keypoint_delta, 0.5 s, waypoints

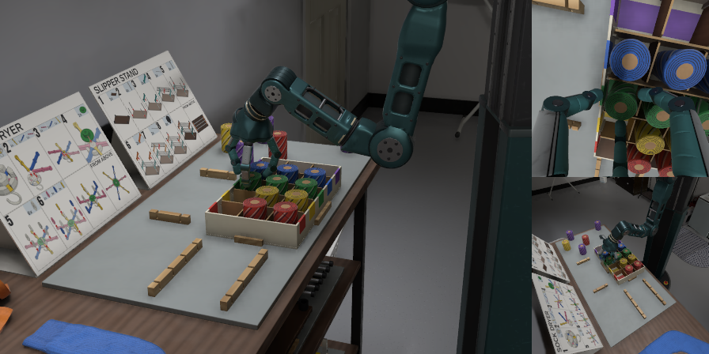R -51 637 1539, -7 100 5, 76 9 -64, 59, tips 0 -38 152, 33 19 153, -32 19 152. Base. Camera 729, -1 39 92, 100 2 0

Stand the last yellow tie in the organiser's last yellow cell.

R487444572500498511499500497t500500500i500500500m500500500 B500500500
